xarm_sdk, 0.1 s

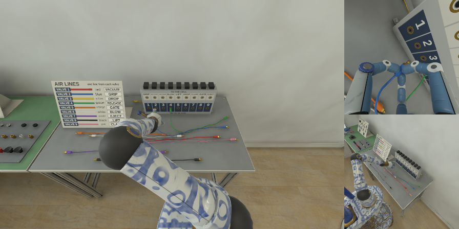R 599 256 919, 75 1 -66, 34 -87 37, 9, tips 0 -13 132, 9 5 129, -13 7 132. Base. Head 0 48. Camera 18 151 1595, 67 0 -74, 0 -100 0
arm.set_servo_cartesian([599.3, 255.5, 918.7, 151.0, -40.8, 41.1])
arm.set_gripper_position(57)
arm.move_thumb(0.0, -13.4, 131.8)
arm.move_index(8.6, 4.7, 129.4)
arm.move_middle(-13.0, 7.4, 131.9)
base.move(0.0, 0.0, 0.0)
head.move(0.0, 47.9)

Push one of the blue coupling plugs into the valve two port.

arm.set_servo_cartesian([626.5, 254.7, 911.6, 150.1, -41.4, 41.8])
arm.set_gripper_position(0)
arm.move_thumb(0.0, -4.5, 124.8)
arm.move_index(5.0, 2.9, 128.4)
arm.move_middle(-1.9, -2.4, 121.8)
base.move(0.3, 0.0, 0.0)
head.move(-0.1, 47.9)
